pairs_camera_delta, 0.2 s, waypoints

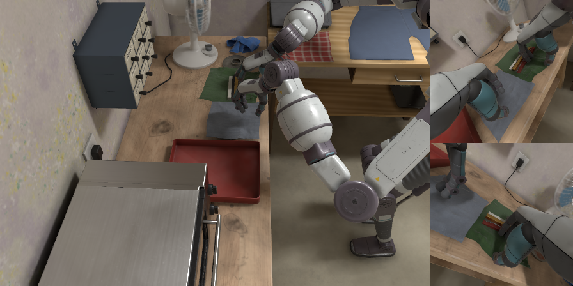R 154 -242 1585, -2 66 75, -99 -13 9, 50, tips 22 20 153, 30 91 155, 6 91 155. L 135 -127 1422, 5 68 74, 82 39 -41, 38, tips 21 -29 154, 30 -87 155, 6 -86 154. Base. Camera 1855, -4 -67 -74

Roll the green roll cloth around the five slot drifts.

R: position x=-2 y=+3 z=+3 rotation rx=+0.0 ry=-0.1 rz=+0.0 grip=+5 thumb thumb_x=+0 thumb_y=-3 thumb_z=+1 index index_x=+0 index_y=+1 index_z=+0 middle middle_x=+0 middle_y=+1 middle_z=+1 | L: position x=+0 y=+0 z=+0 grip=+1 thumb thumb_x=+0 thumb_y=+0 thumb_z=+0 index index_x=+0 index_y=+0 index_z=+0 middle middle_x=+0 middle_y=+0 middle_z=+0 | base forward=+0 left=+0 turn_left=+0.0
